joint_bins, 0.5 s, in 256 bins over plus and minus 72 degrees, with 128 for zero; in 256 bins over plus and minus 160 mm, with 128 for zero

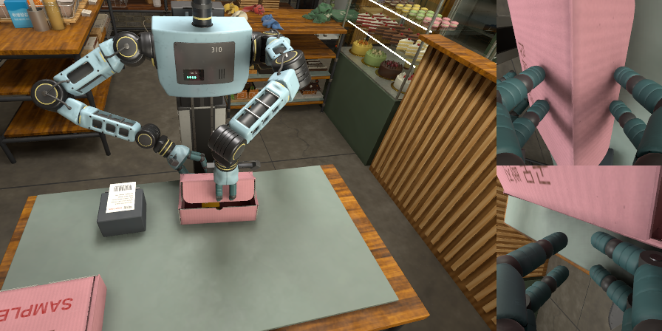R joints 31 67 -80 134 -152 20 -13, 326 -42 52, 33 76 -57, 25 -65 -72, 20, tips 19 -18 131, 19 18 131, -19 18 131, -19 -18 131. L joints 101 1 -117 58 -53 87 44, 483 5 146, -31 4 -95, 95 -9 -31, 60, tips 19 39 131, 19 -38 131, -19 -38 131, -19 39 131. Torso joints 720. Base. Camera 1072 -106 776, -71 21 -67, 22 97 7

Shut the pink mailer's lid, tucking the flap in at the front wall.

128 128 128 128 129 128 128 46 128 128 128 128 128 128 128 128 128 128 128 128 131 132 127 139 125 121 133 134 128 128 129 128 128 128 128 128 128 128 127 128 128 128 128 128
